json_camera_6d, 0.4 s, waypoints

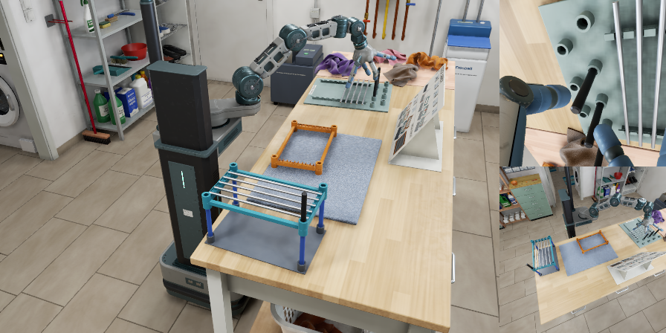R 571 -430 2059, 45 68 58, -27 -52 81, 40, tips 0 -29 157, 124 0 138, 0 30 157, -124 0 138. Base. Camera 1812, -4 -84 -55
{"arm": {"position": [0.571, -0.430, 2.059], "rotation": [-0.855, 0.517, 0.048, -0.268, -0.518, 0.813], "gripper": 0.040, "thumb": [0.000, -0.029, 0.157], "index": [0.124, 0.000, 0.138], "middle": [0.000, 0.030, 0.157], "ring": [-0.124, 0.000, 0.138]}, "base": [0.000, 0.000, 0.000]}

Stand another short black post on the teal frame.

{"arm": {"position": [0.570, -0.430, 2.058], "rotation": [-0.854, 0.518, 0.049, -0.268, -0.519, 0.811], "gripper": 0.040, "thumb": [0.000, -0.029, 0.157], "index": [0.124, 0.000, 0.138], "middle": [0.000, 0.030, 0.156], "ring": [-0.124, 0.000, 0.138]}, "base": [0.013, 0.000, -0.005]}
